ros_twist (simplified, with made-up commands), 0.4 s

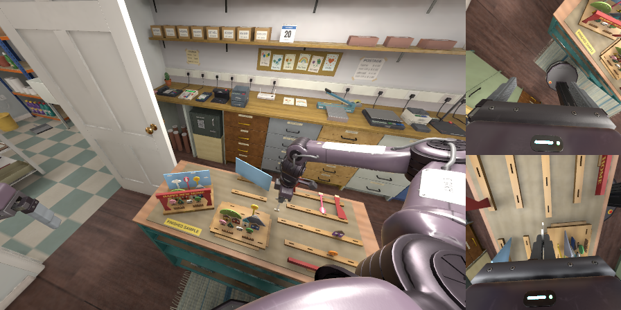R 402 -372 160, 0 1 -100, -77 64 0, 3. L 418 344 431, 0 0 -100, -1 -100 0, 110. Base. Head -22 42. Camera 120 -21 776, 69 -29 -67, -38 -93 0

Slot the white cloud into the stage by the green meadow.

right_twist: {linear: {x: 0.118, y: 0.239, z: 0.001}, angular: {x: -0.01, y: -0.01, z: 0.00}}
right_gripper: {position: 0.000}
left_twist: {linear: {x: 0.000, y: 0.000, z: 0.000}, angular: {x: 0.00, y: 0.00, z: 0.00}}
left_gripper: {position: 0.110}
cmd_vel: {linear: {x: 0.000, y: 0.000}, angular: {z: 0.000}}
head: {pan: 0.00, tilt: 0.00}
